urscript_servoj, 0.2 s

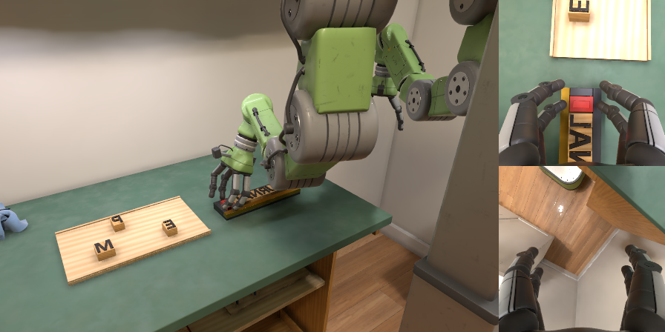R joints 31 -14 70 60 114 155 48, 433 -405 170, 0 1 -100, 82 57 0, 126, tips 18 -74 147, 18 74 147, -18 74 147, -18 -74 147. L joints -22 -6 42 61 106 133 -32, 468 147 43, 0 43 -90, 100 0 0, 51, tips 18 34 147, 18 -34 147, -18 -32 146, -18 33 146. Torso joints 767. Base. Camera -263 550 552, 75 -50 -44, -55 -83 0
servoj([0.5359, -0.2508, 1.2156, 1.0516, 1.9872, 2.7127, 0.8400]) # right
rq_move(0) # right
set_thumb([0.018, -0.074, 0.147]) # right
set_index([0.018, 0.074, 0.147]) # right
set_middle([-0.018, 0.074, 0.147]) # right
set_ring([-0.018, -0.074, 0.147]) # right
servoj([-0.3869, -0.1066, 0.7341, 1.0619, 1.8560, 2.3291, -0.5525]) # left
rq_move(151) # left
set_thumb([0.018, 0.034, 0.147]) # left
set_index([0.018, -0.034, 0.147]) # left
set_middle([-0.018, -0.032, 0.146]) # left
set_ring([-0.018, 0.033, 0.146]) # left
set_torso([0.767])
set_base([0.000, 0.000, 0.0000])

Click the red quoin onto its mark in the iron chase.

servoj([-0.3868, -0.1172, 0.7584, 1.0629, 1.8376, 2.3534, -0.5756]) # left
rq_move(192) # left
set_thumb([0.018, 0.022, 0.147]) # left
set_index([0.018, -0.022, 0.147]) # left
set_middle([-0.018, -0.020, 0.146]) # left
set_ring([-0.018, 0.021, 0.146]) # left
